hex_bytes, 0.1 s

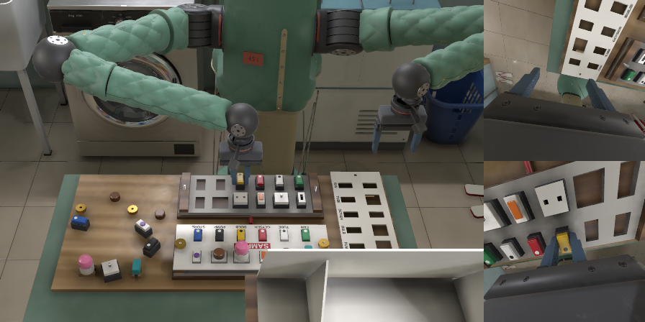R 15 1177 1186, 0 100 0, -100 0 -2, 23. L 414 1050 1187, 0 100 0, -100 0 -2, 90. Base. Camera 1232, 1 68 73, 100 -2 0

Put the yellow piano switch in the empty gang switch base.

8027FC81B800800800DFE8008008008008008002E9800800800
